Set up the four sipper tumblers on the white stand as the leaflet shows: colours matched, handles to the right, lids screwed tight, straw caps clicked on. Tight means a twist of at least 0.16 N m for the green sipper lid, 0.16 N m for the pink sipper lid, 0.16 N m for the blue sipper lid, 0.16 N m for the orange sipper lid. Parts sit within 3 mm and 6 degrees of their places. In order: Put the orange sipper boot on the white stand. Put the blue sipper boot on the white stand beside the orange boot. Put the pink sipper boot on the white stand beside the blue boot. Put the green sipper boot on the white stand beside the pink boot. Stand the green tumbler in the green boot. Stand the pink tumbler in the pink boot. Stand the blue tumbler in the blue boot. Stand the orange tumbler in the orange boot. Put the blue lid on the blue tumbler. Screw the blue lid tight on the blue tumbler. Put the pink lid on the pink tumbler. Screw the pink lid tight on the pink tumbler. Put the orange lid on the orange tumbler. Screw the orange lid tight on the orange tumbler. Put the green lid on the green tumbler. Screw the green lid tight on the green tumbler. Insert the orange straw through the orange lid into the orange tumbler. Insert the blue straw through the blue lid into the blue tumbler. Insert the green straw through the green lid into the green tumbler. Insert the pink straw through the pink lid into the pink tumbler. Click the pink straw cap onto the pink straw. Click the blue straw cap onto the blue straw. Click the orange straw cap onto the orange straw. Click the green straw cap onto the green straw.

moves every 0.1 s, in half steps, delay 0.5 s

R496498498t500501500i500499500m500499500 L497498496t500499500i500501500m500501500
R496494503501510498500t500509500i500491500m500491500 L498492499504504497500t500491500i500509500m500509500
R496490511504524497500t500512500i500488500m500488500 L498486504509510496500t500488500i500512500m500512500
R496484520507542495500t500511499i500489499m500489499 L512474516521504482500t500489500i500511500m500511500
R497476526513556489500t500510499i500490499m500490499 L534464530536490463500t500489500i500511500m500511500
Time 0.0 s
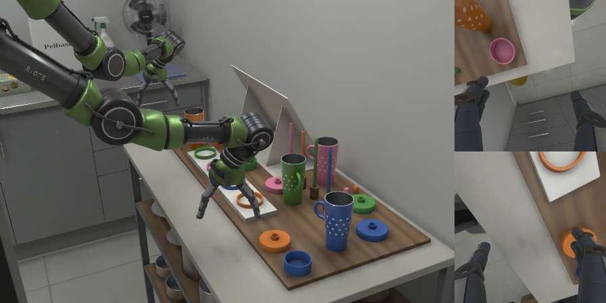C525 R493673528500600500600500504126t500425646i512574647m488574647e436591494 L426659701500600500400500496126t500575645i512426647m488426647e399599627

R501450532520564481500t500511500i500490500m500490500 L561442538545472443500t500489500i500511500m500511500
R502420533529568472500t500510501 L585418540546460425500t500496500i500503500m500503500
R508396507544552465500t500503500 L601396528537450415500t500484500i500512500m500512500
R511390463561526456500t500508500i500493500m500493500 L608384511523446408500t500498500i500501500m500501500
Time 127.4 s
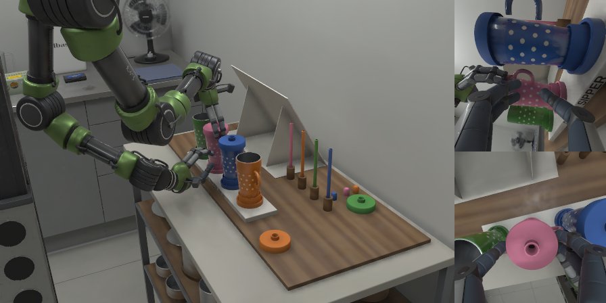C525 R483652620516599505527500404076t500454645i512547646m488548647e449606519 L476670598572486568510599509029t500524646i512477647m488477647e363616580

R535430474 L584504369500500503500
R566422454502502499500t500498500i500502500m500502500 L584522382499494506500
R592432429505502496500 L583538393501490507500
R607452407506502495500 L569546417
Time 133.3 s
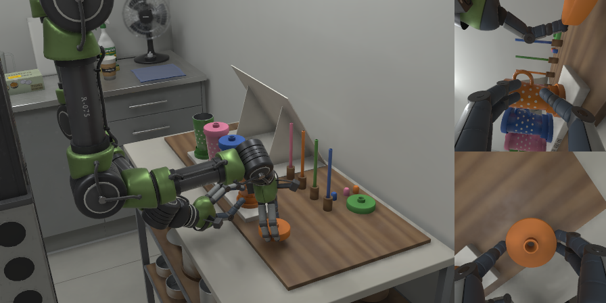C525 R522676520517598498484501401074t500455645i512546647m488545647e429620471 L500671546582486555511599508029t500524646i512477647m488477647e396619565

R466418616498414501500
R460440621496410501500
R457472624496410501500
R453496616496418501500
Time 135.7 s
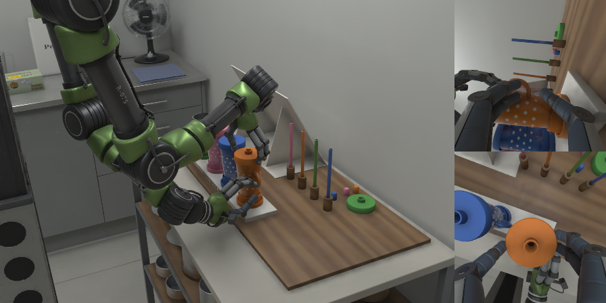C525 R507649565511598513576500434074t500455645i512546647m488546647e452616490 L509671551582486555511599508029t500524646i512477647m488477647e401618563

R497502500500508500500
R496502501500546500500
R496502501498590501500
R494502502498622501500
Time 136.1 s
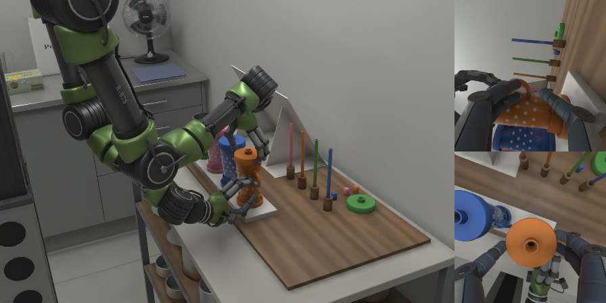C525 R507649565511598513576500435074t500455645i512546647m488546647e452616490 L509671551582486555511599508029t500524646i512477647m488477647e401618563

R495502504500638500500
R497502505500642497500 Li500500499
R498502504500636497500t500511500i500491500m500491500
R498502504503598497500t500504500i500497500m500497500
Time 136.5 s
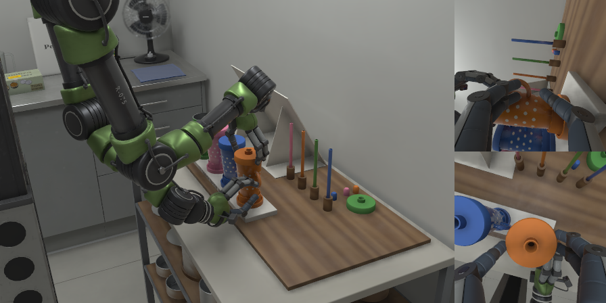C525 R507649565513599512566500425074t500455645i512546647m488546647e451616490 L509671551582486555511599508030t500524646i512477647m488477647e401618563

R498500501502554499500t500499500i500501500m500501500
Rt500498500i500502500m500502500
R497500500499500498500t500497500i500503500m500503500 Li500500501
R497502497499456498500t500496500i500504500m500504500
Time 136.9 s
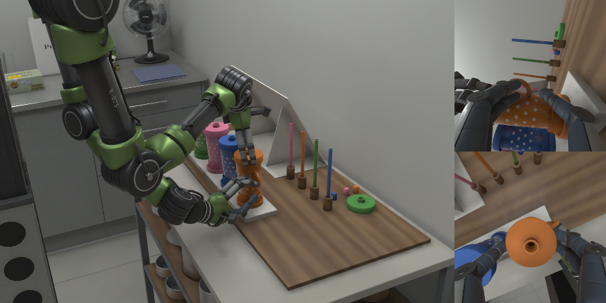C525 R507650566516599498496499400074t500455645i512546647m488546647e444618486 L509671551582486555511599508030t500524646i512477646m488477647e401618563

R497502497500412500500t500493500i500506500m500506500
R499500496500378500500i500504500m500504500
R500498497503364500500i500502500
R502496499503358500500
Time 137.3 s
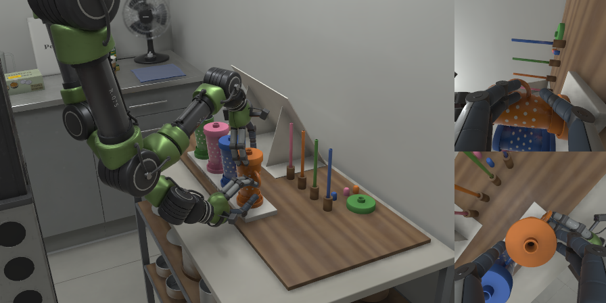C525 R507650566516599494464500407078t500453645i512548647m488547647e443618486 L509671551582486555511599508030t500524646i512477646m488477647e401618563

R500496500504364502500t500506501i500496500m500497500
R500496500504402502500i500495500m500496500
R498498501501446502500t500506500i500495500
R497500500t500504500i500495500m500496500
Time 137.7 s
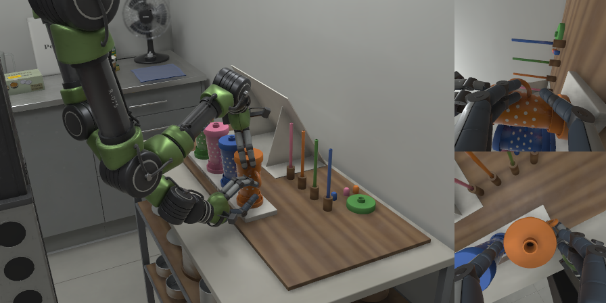C525 R507650565517599500511498401090t500446645i512553647m488552647e444618485 L509671551582486555511599508030t500524646i512477647m488477647e401618563

Rt500504500i500495500m500496500
Rt500505500i500495500m500496500
R497500500500506500500t500499500i500501500m500501500
R497500500500546500500t500504500i500496500m500497500
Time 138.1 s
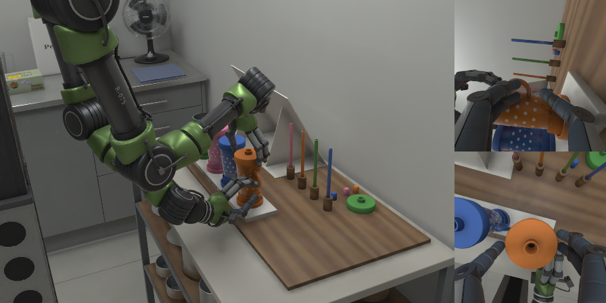C525 R507650565512598513572500431082t500451646i512549647m488550647e451616489 L510671551582486555511599508030t500524646i512477647m488477647e401618563

R497500500500590500500t500510499i500492500m500493500
R496500501500624500500t500515499i500488500m500489500
R496500501500638500500t500513499
R495500504502642499500t500514499i500487499m500488499
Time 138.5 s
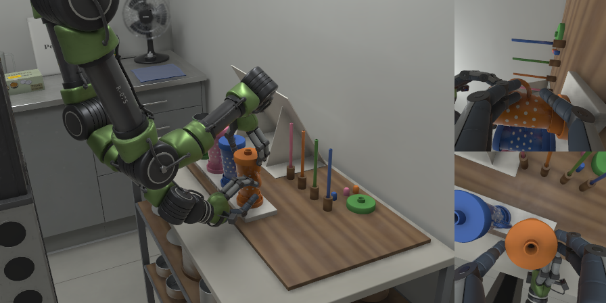C525 R507650566511599513575500434076t500454646i512546647m488547647e452616490 L509671551582486555511599508030t500524646i512477647m488477647e401618563

R497500505502636499500i500488499
R499498506503598497500
hold
hold
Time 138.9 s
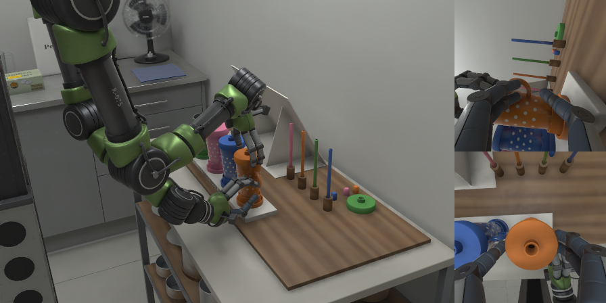C525 R508651565516599505535499406074t500455645i512545647m488546647e448618487 L509671551582486555511599508030t500524646i512477647m488477647e401618563

R497498500500506497500
hold
hold
hold
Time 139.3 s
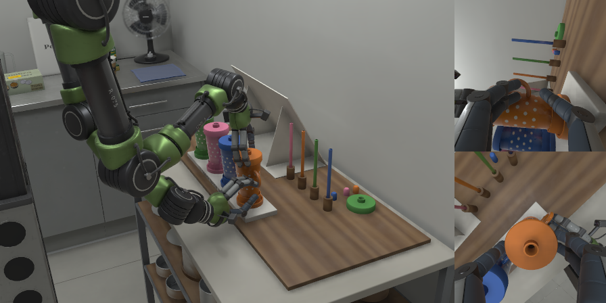C525 R507651566515599494468500405073t500455645i512545647m488546647e443618486 L509671551582486555511599508030t500524646i512477647m488477647e401618563

Rt500507500i500494500m500494500
R498496501t500499500i500499500m500500501
Rt500499500i500501500m500502500
R497496500500492500500t500498500i500503500m500503500
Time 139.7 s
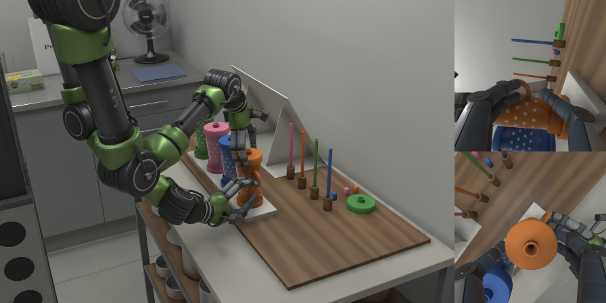C525 R507651566516599494463500407073t500455645i512545647m488546647e443618486 L509671551582486555511599508030t500524646i512477647m488477647e401618563

R496498498500454500500t500497500i500504500m500504500
R496498495500410500500t500492500i500507500m500506500
R498500494500378500500t500494500i500505500m500504500
R500498497501364502500
R502498499503358500500
R500496500503364500500t500504500i500496500m500497500
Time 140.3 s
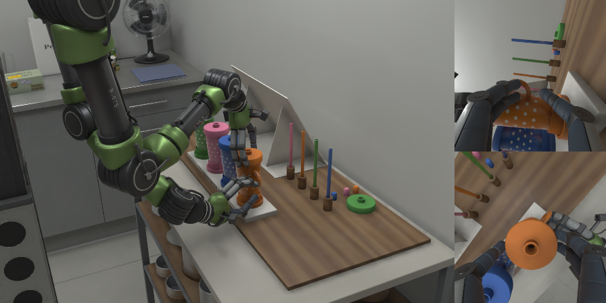C525 R508650566516598494464500407078t500453645i512547647m488548647e443618486 L509671551582486555511599508030t500524646i512477647m488477647e401618563

R498498501503402500500t500505500i500495500
R497498500501446502500t500505500m500496500
Rt500505500i500495500m500496500
Rt500505500i500495500m500496500
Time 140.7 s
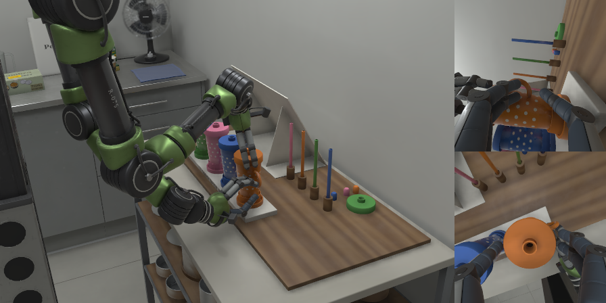C525 R507651565517599502522499402089t500446645i512553647m488553647e445618486 L509671551582486555511599508030t500524646i512477647m488477647e401618563

Rt500505500i500495500m500496500
R499500498498508501500t500499500i500501500m500496500
R498500501498546501500t500502500i500499500m500499500
R497502503500590500500t500508500i500494500m500496500
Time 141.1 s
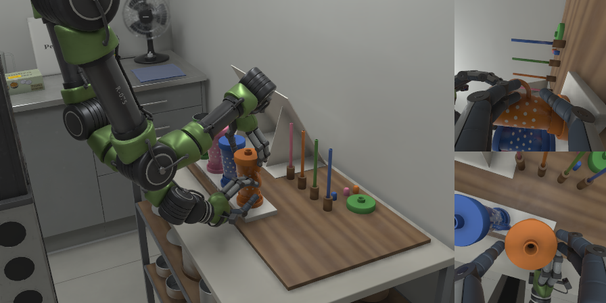C525 R508651566512598513574500433082t500451645i512549647m488550647e452616490 L510671551582486555511599508030t500524646i512477647m488477647e401618563

R494500502500622500500t500514499i500490500m500492500
R494500502502636499500t500515499i500489500m500490500
R497500503502642499500t500515498i500488499m500489499
R498500504502636499500t500511499i500491499m500492499
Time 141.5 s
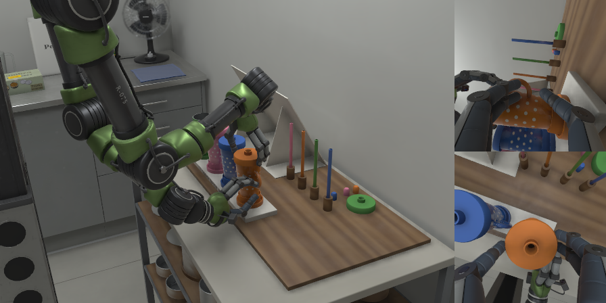C525 R507650565511598513575500434077t500453645i512546647m488547647e452616490 L509671551582486555511599508030t500524646i512477647m488477647e401618563

R498498504503598497500t500503500i500497500m500497500
R498496504502554496500t500499500i500501500m500501500
R498496501t500498500i500502500m500502500
R497496500499498498500t500497500i500503500m500504500
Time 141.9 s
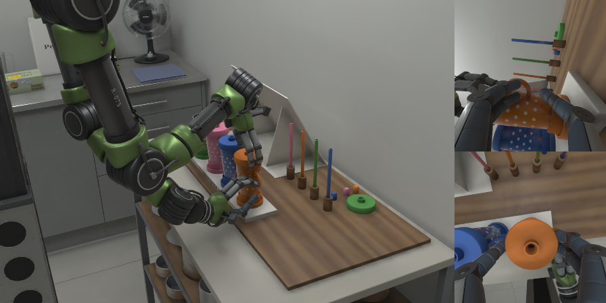C525 R507651565516599503526499403074t500455645i512546647m488546647e446618486 L509671551582486555511599508030t500524646i512477647m488477647e401618563

R497498497500456500500t500496500i500504500m500505500
R497498497500410500500t500493500i500506500m500505500
R499500496500378500500i500504500m500502500
R500498497503362500500m500501500
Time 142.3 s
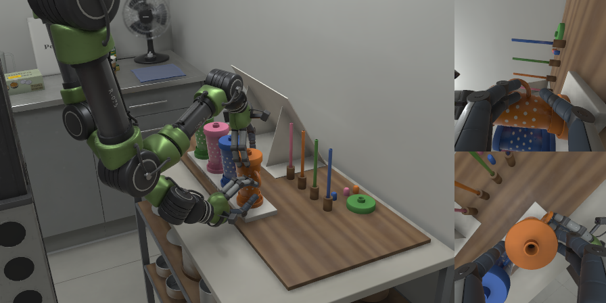C525 R507651566515599494466500406076t500454645i512546647m488547647e443618486 L509671551582486555511599508030t500524646i512477647m488477647e401618563

R500496497503358500500
R499496498503364500500t500505501i500496500m500497500
R498496501503402500500t500506501i500495500m500496500
R498500501501446502500i500495500m500496500
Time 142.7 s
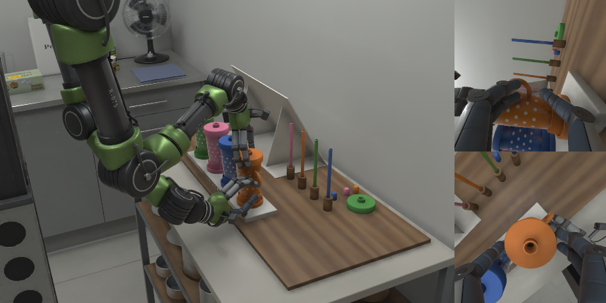C525 R507651565516599496483499401085t500449645i512551647m488552647e443618485 L509671551582486555511599508030t500524646i512477647m488477647e401618563

R497500500t500504500i500495500m500496500
Rt500504500i500495500m500496500
Ri500495500m500496500
R497500500500508500500t500499500i500500501m500495500
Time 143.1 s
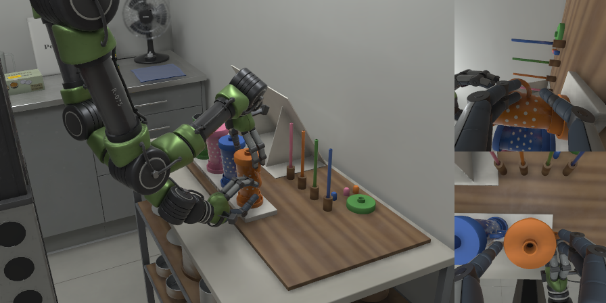C525 R507651565515598509558499419088t500447645i512552647m488552647e449617488 L509671551582486555511599508030t500524646i512477647m488477647e401618563

R497500500500546500500t500502500i500498500m500499500
R497500503500590500500t500508500i500494500m500495500
R496500501500622500500t500514498i500490499m500492499
R494500502500638500500t500514498i500489499m500490499
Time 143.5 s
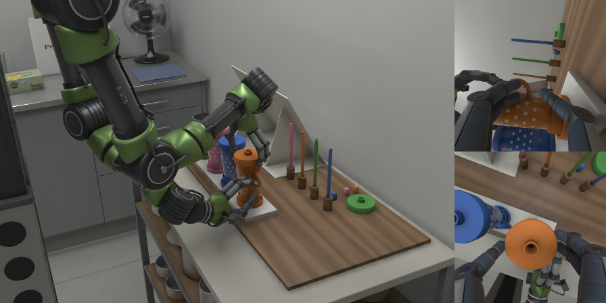C525 R507651566511598513576500435077t500453646i512546647m488547647e452616490 L509671551582486555511599508030t500524646i512477647m488477647e401618563

R497500503502642499500t500515498i500488499m500489499
R497498505503636497500t500514499
R499498506503598497500
hold
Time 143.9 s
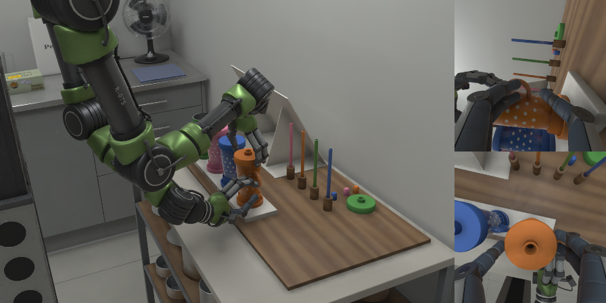C525 R508651566514599510560500420076t500453646i512545647m488546647e450617488 L509671551582486555511599508030t500524646i512477647m488477647e401618563

hold
hold
hold
hold
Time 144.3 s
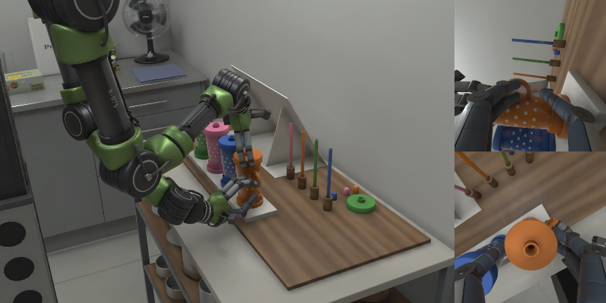C525 R507651565516599497486499401074t500455645i512545647m488546646e443618485 L509671551582486555511599508030t500524646i512477647m488477647e401618563

R497496500t500507500i500494500m500494500
Rt500501500i500499500m500500501
Rt500499500i500501500m500502500
R497496500500494500500t500497500i500503500m500502500
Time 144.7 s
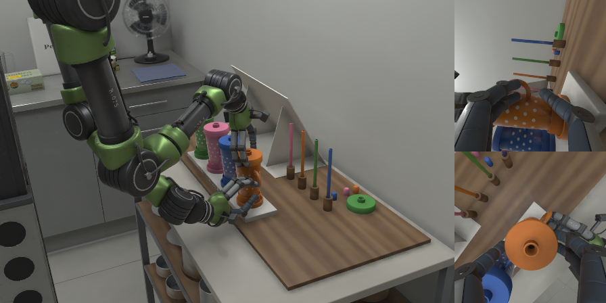C525 R508651566515599494464500407074t500455645i512545647m488546646e443618486 L509671551582486555511599508030t500524646i512477647m488477647e401618563

R496496498500456500500t500496500i500503500m500503500
R497498497500412500500t500492500i500507500m500506500
R498500494500376500500t500494500i500505500m500505500
R499498496502362499500
R500498497503358500500
R500498500503364500500t500505500i500496500m500496500
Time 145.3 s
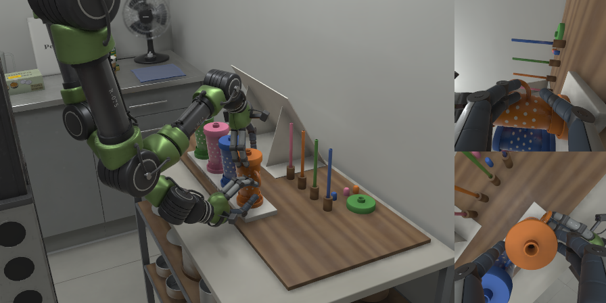C525 R507651566516599494464500407078t500453645i512547647m488548647e443618486 L509671551582486555511599508030t500524646i512477647m488477647e401618563

R498498501503402503500t500506500i500495500
R498498501501446502500t500506500i500495500m500496500
R497500500t500506500i500495500m500495500
Rt500506500i500495500
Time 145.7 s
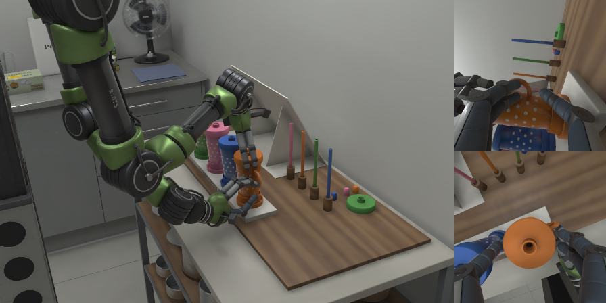C525 R507651565517599502522499402090t500446645i512552647m488553647e445618486 L509671551582486555511599508030t500524646i512477647m488477647e401618563

Rt500501500i500495500m500495500
R497498500500508500500t500502500i500499500m500499500
R497500500500546500500t500507500i500496500m500496500
R497500503500590500500t500513500i500492500m500493500
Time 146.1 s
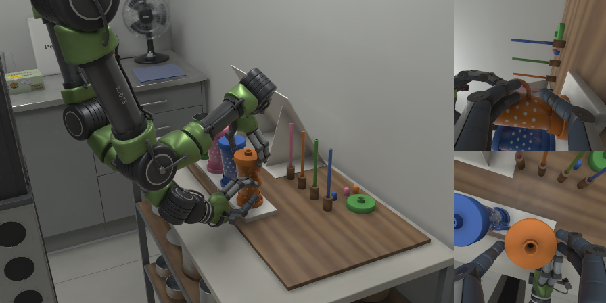C525 R508651566512598513574500433081t500451645i512548647m488549647e452616490 L510671551582486555511599508030t500524646i512477647m488477647e401618563

R496500501500622500500t500516499i500489500m500490500
R496500501500636500500m500489500
R497500503502642499500i500488499m500488499
R498500504502636499500t500511499i500491499m500491499
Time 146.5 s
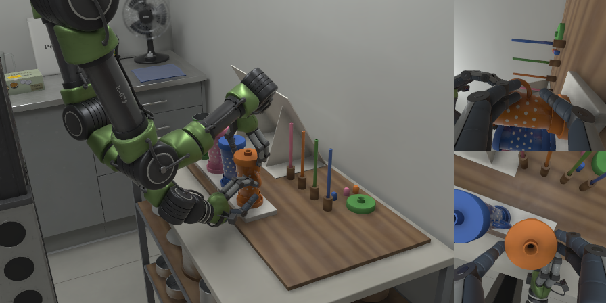C525 R507651565512598513575500434077t500453645i512546647m488547647e452616490 L509671551582486555511599508030t500524646i512477647m488477647e401618563

R498498504503598497500t500504500i500497500m500497500
Rt500499500i500501500m500501500
R498496501500520497500t500498500i500502500m500503500
R497496500499498498500t500497500i500503500m500503500
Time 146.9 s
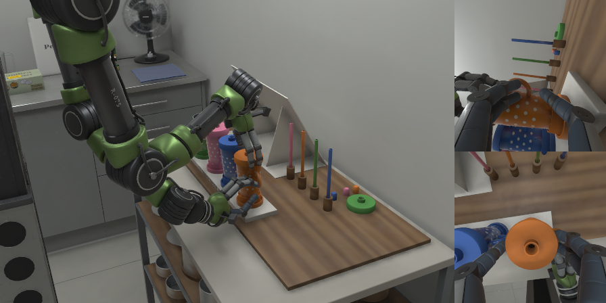C525 R507651565516599503526499403074t500455645i512546647m488546647e446618486 L509671551582486555511599508030t500524646i512477647m488477647e401618563

R496498498500456500500t500496500i500504500m500504500
R497498497500412500500t500493500i500507500m500505500
R497500497500378500500i500504500m500503500
R500498497502364499500t500497500
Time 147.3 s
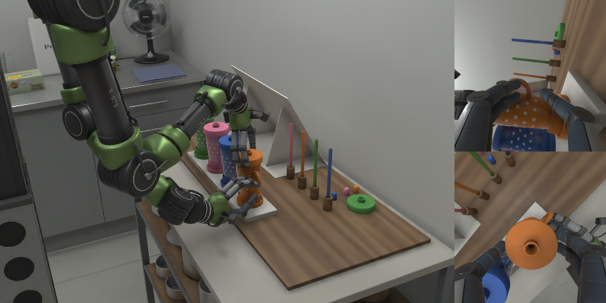C525 R508651566516599494466500406076t500454645i512547647m488547647e443618486 L509671551582486555511599508030t500524646i512477647m488477647e401618563

R500498497503358500500
R499496498504364502500t500505500i500496500m500496500
R498496501504402502500t500506500i500495500m500495500
R498498501501446502500t500506500i500495500
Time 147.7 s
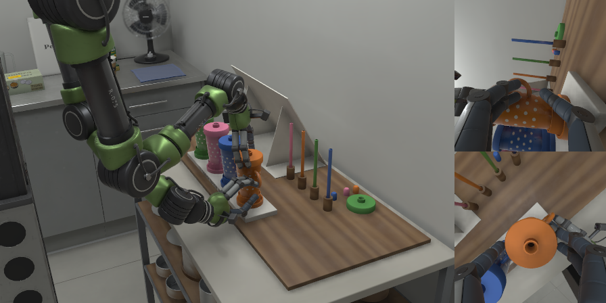C525 R507651566516599496484499401085t500449645i512551647m488551647e443618485 L509671551582486555511599508030t500524646i512477647m488477647e401618563

Rt500506500i500495500m500495500
Rt500506500i500495500m500495500
Rt500501500i500495500m500501500
R497500500500508500500t500503500i500498500m500498500
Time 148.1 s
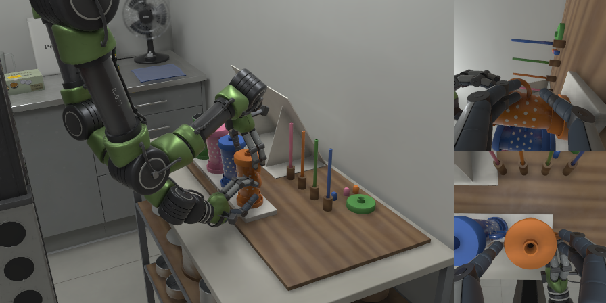C525 R507651565515598509558499419088t500447645i512553647m488552647e449617488 L509671551582486555511599508030t500524646i512477647m488477647e401618563

R497500500500546500500t500509500i500494500m500494500
R496500501500590500500t500514499i500490500m500489500
R496500501500622500500t500515499i500489500m500488500
R496500501500636500500i500488499m500488499
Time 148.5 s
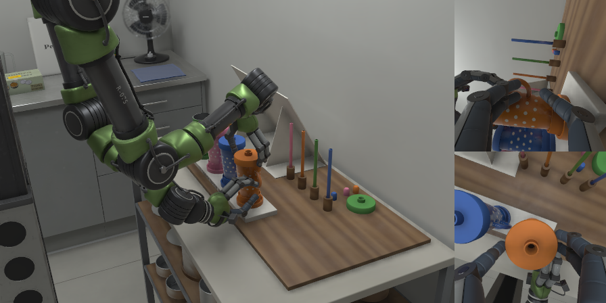C525 R507651566511598513576500435076t500454645i512547647m488547647e452616490 L509671551582486555511599508030t500524646i512477647m488477647e401618563

R497500503502642499500
R498500504502636499500
R497500505503598497500t500515499
R498498504
